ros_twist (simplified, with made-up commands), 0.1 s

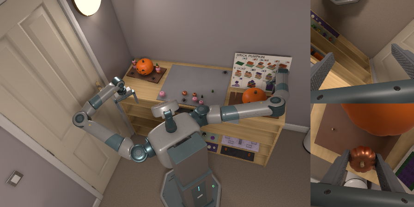R 25 -871 96, 0 0 -100, 87 -50 0, 56. L 507 127 293, 0 0 -100, 0 100 0, 128. Base. Camera -650 233 1581, 62 -17 -76, -47 -86 -20

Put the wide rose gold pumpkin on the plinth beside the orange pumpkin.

right_twist: {linear: {x: -0.012, y: 0.004, z: -0.144}, angular: {x: 0.00, y: 0.00, z: 0.00}}
right_gripper: {position: 0.047}
left_twist: {linear: {x: 0.000, y: 0.000, z: 0.000}, angular: {x: 0.00, y: 0.00, z: 0.00}}
left_gripper: {position: 0.128}
cmd_vel: {linear: {x: 0.000, y: 0.000}, angular: {z: 0.00}}
